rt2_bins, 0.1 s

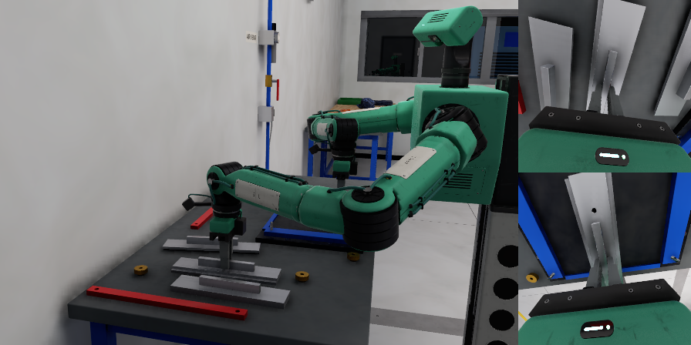R 350 11 947, 0 0 -100, 1 -100 0, 12. L 585 418 880, 1 0 -100, 0 -100 0, 12. Base. Camera 251 1453 1356, 23 -95 -23, -97 -24 1

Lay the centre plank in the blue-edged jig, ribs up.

0 134 127 127 128 128 128 255 128 128 128 128 128 128 255 128 128 128
